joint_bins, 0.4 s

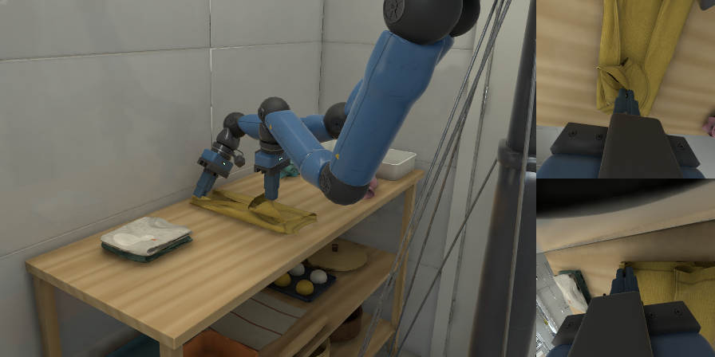R joints 1 35 53 31 -74 7, 693 -114 33, 26 49 -83, -15 -83 -53, 4. L joints -38 21 91 3 -106 29, 462 -98 77, 5 -10 -99, -17 -98 9, 2. Torso joints 658. Base. Camera -51 1043 526, 40 -86 -31, -91 -42 2

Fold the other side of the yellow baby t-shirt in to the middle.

130 128 125 134 130 126 16 126 129 124 128 131 130 0 128 128 128 128
